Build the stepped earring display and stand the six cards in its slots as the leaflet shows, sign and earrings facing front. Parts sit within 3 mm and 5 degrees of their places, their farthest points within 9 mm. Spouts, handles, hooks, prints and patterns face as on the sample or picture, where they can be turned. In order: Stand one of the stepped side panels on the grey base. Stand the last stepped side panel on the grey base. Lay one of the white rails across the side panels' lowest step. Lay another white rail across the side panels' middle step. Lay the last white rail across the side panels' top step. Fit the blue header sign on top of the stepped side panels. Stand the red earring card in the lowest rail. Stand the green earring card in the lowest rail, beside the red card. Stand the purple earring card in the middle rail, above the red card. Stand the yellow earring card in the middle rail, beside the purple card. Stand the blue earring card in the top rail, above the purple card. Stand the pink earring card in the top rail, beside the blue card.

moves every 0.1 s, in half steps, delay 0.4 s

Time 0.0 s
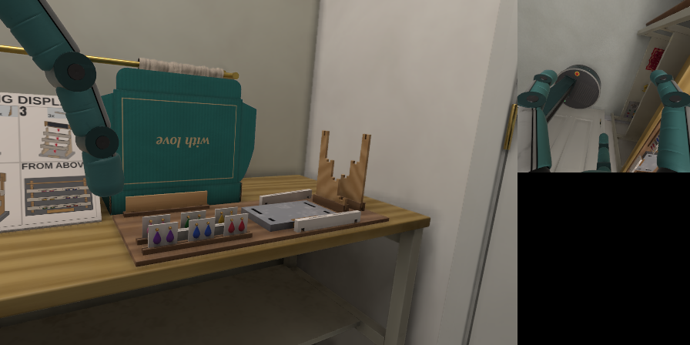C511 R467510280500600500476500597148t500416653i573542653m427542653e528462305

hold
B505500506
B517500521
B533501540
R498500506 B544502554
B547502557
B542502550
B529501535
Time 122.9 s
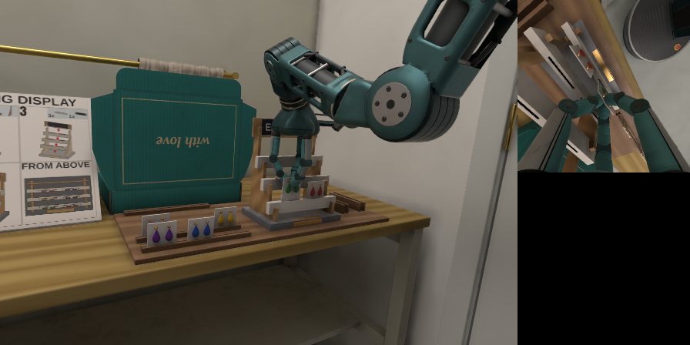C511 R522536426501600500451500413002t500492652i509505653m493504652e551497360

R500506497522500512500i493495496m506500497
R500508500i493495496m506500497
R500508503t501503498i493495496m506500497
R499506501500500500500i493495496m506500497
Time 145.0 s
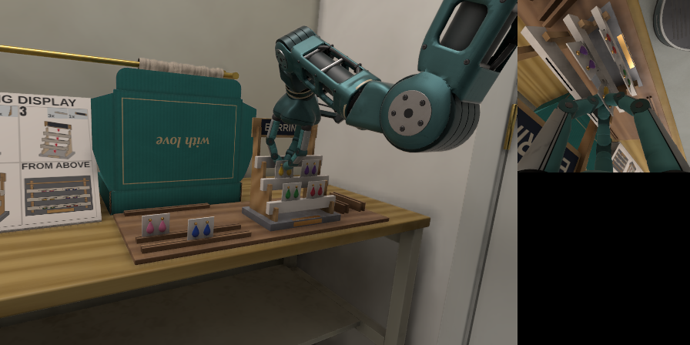C511 R519528432487597522452513414002t500492652i509505652m492504652e555499355

Ri493495496m505500498
Ri493495496m505500498
Rt500503499i494496497m504500498
Rt500501499i497498498m502500499
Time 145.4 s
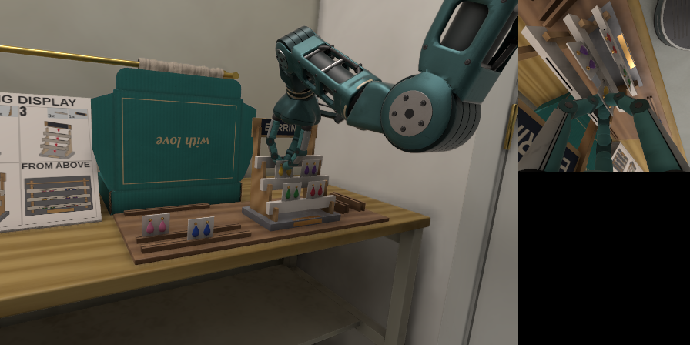C511 R519528432486596523452513414002t500492652i509505653m492504652e555499355

R501504499t500499500i501500500m499500500
Rt500499500
Rt500498500i501501500m498501500
Rt500497500i502501500m497501500
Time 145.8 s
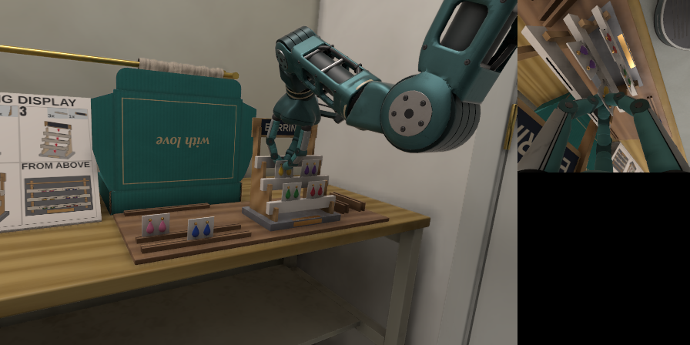C511 R519528432486596523452513414002t500492652i509505652m492504652e555499355

Rt500496500i503502500m496502500
Ri503502500m496502500
Rt500498500i502501500m498501500
Ri499500500
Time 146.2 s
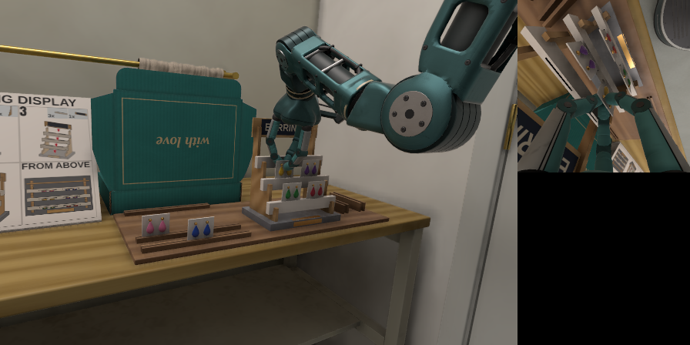C511 R519528432486596523452513414005t500490652i511506653m491505652e555499355

Rt500499500
R500498500
R500494500
R500488500
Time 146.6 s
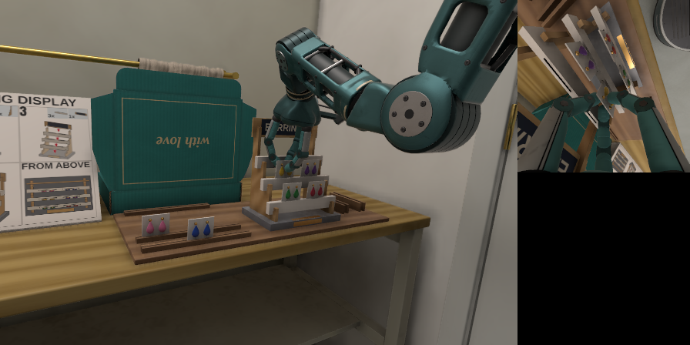C511 R519529432487597522452513413012t500487652i513508653m488507652e555499355

R499480499t500498500i502501500m498501500
R489472488499500499500t500496500i503502500m497502500
R474466475497500497500
R454478455495500497500t500498500
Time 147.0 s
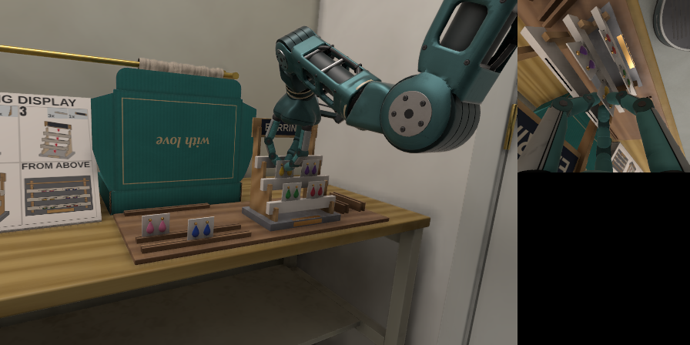C511 R519528432487597522452513413012t500486652i512507653m488507652e555499355

R438494440492502497500
R429510430490502495500
R427518428489500494500
R427526431489500494500
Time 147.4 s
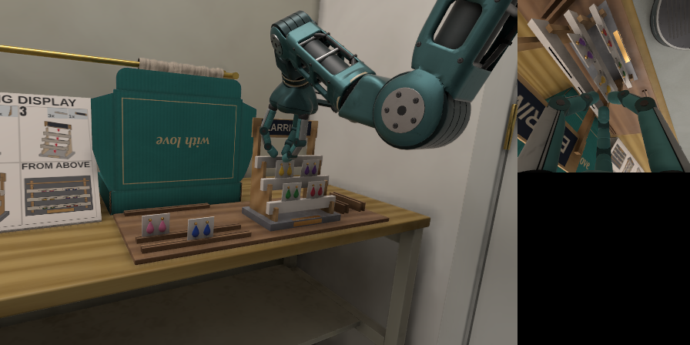C511 R516522428488597521452513413018t500482652i515508652m485508652e553498356

R427532431490502495500
R430538431490502495500
R433542434490500495500
R441548440492500497500
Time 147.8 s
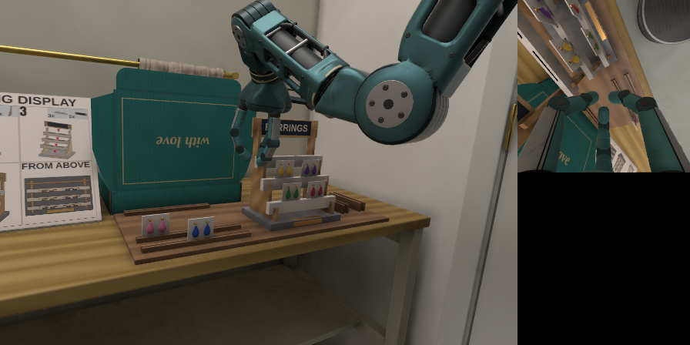C511 R501524414492599515451509413019t500482652i515509653m485509652e546497354

R449550449493500498500
R464548463494500500500
R477542478496500498500
R491532490
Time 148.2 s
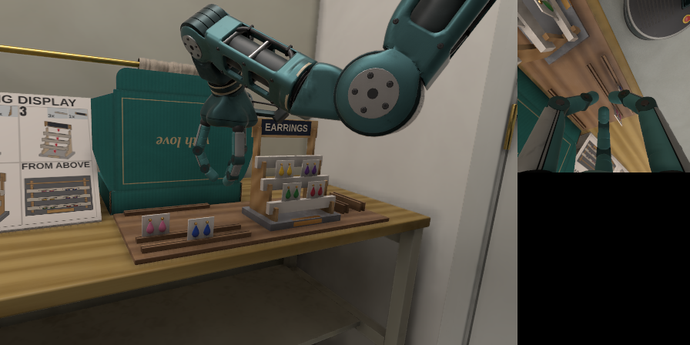C511 R487532400496600509451505413019t500482652i515509653m485509652e538495351

R496518498
R499508501
hold
hold
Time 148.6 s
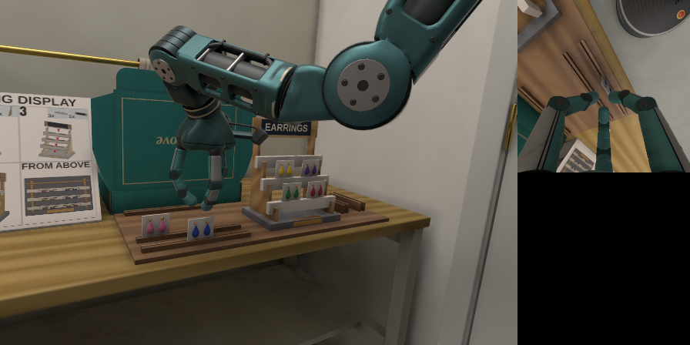C511 R480542393498600505451503413019t500482652i515509653m485509652e533493349

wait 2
R505490503t500501500i499499500
R511478509501500501500t500504498i495497497m504497498
R526466523503500503500t500502500i498499500m501499500
R543460536504500502500t500501499i498499499m502499499
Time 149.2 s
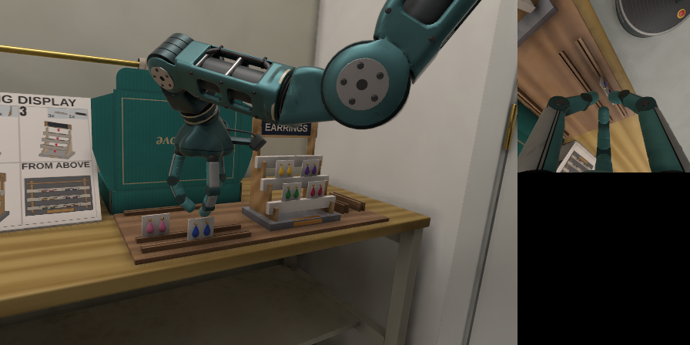C511 R480544393497600505451503413019t500482652i515509653m485509652e533493349

R562458551505500503500t500502499i497498498m503498498
R574458565507500505500t500500501i501500501m500500501
R581462569508500503500t500501500i498499500m501499500
R583464571508500503500t500502499i497498499m502499499
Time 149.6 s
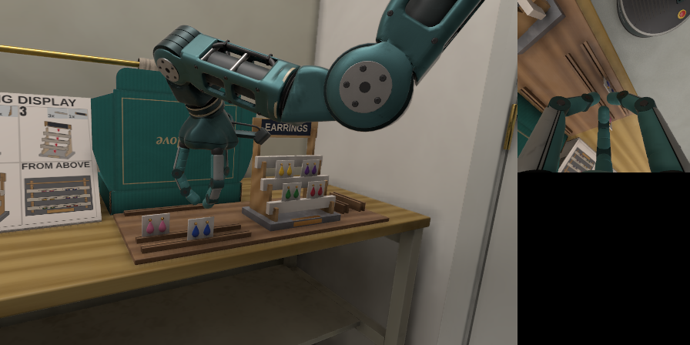C511 R482540395496600506451503413013t500485651i512507651m487508651e535494349

R584468572508500503500t500500501i501501501m499500501
R584472572508500503500t500499501
R584476572508500503500
R584478572508500503500
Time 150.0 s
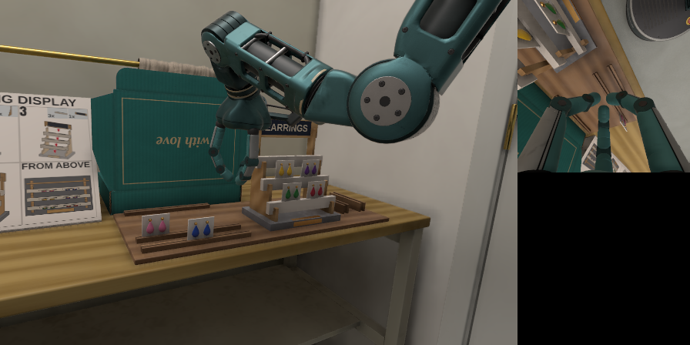C511 R496531407493599510451506413012t500485652i512507652m487507652e543497351

R583480571508500503500
R577484568508500503500
R564492556508502503500
R547498541
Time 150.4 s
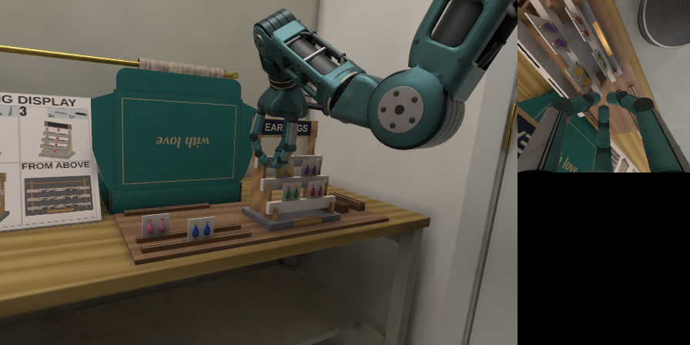C511 R514525423490598516450509414013t500485652i512507652m487508652e551498355

R530502524504500502500
R515504514
hold
hold
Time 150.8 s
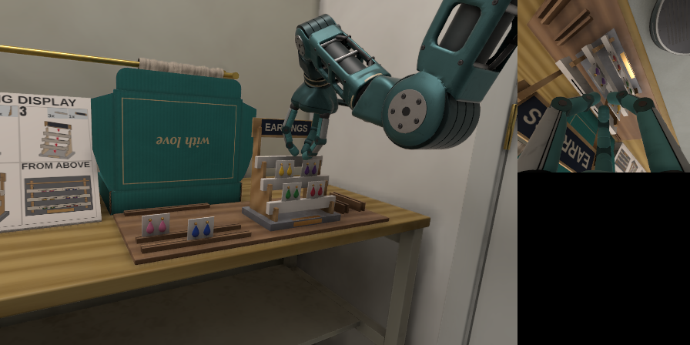C511 R530522436488597521450512414013t500485652i513507653m487508652e557498358

hold
hold
hold
R500512500
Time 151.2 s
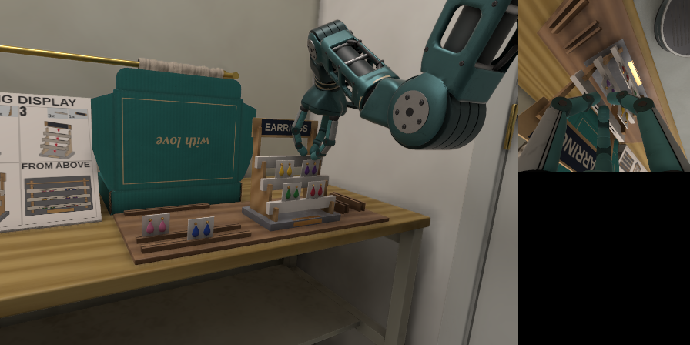C511 R534522440487597522450513414013t500485652i513507653m487508652e559499359

R500524500
R500526500
R500520500
hold
R500504500
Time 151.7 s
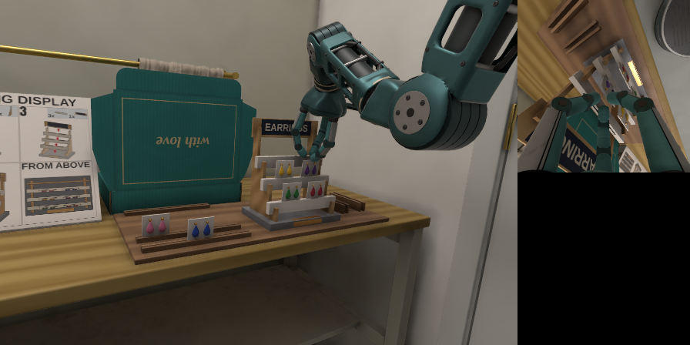C511 R534524440487597523450513414013t500485652i513507653m487508652e559499359

hold
Rt500505500i496497500m504498500
hold
Rt500505500i495497500m504497500
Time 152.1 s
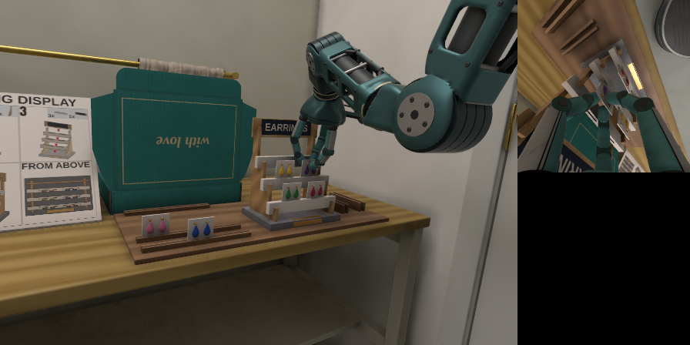C511 R534528440487597523450513414013t500485652i513507653m487508652e560499357

Rt500505500i495497500m505497500
Rt500500499i499500500m505497500
Rt500502499i497498498m502499499
Rt500505497i492496495m505497496
hold
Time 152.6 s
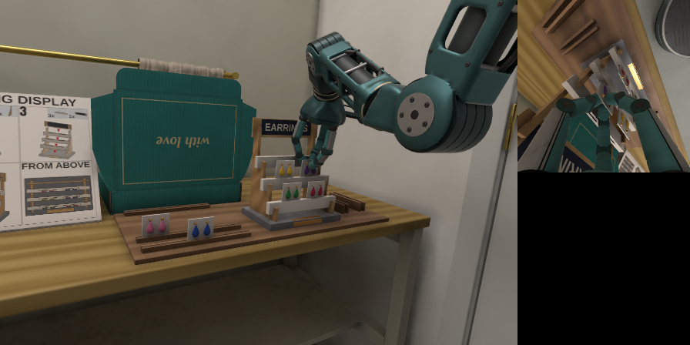C511 R534528440487597523450513414006t500489653i510506653m490506653e560499357

R499498501
R497496505m505497497
R495498507
R497504505
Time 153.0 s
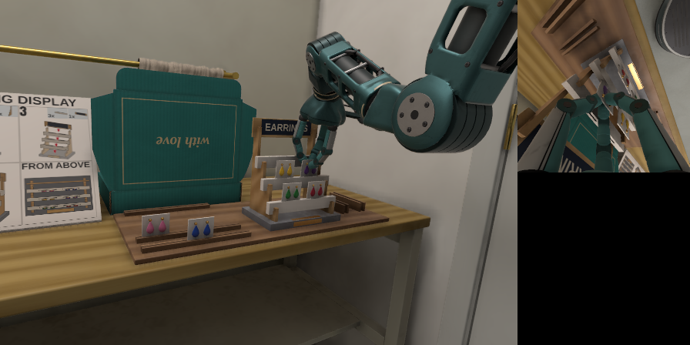C511 R534528440487597523450513414003t500491652i509505653m492505652e560499357

R499506501
hold
hold
hold
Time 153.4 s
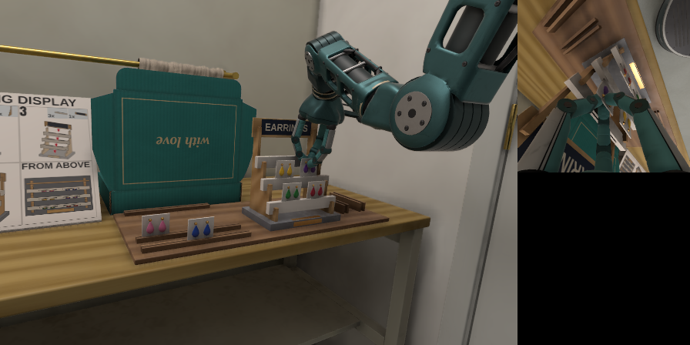C511 R533527441487597523450513414002t500491652i509505653m492505652e559499358

R501504499t500503499i494497497m504498498
Rt500499499i498499498m500500499
Rt500496500i502501499m497502500
Rt500495501i503502500m496503501
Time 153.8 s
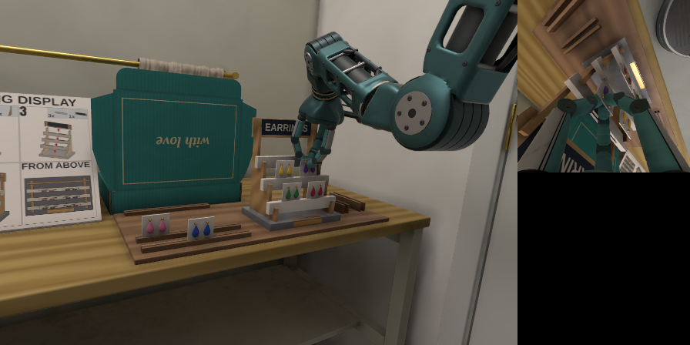C511 R533527441487596523450513414002t500491652i509505653m492505652e559499358

Rt500495501i503502500m495503501
hold
Rt500499500m499501500
hold
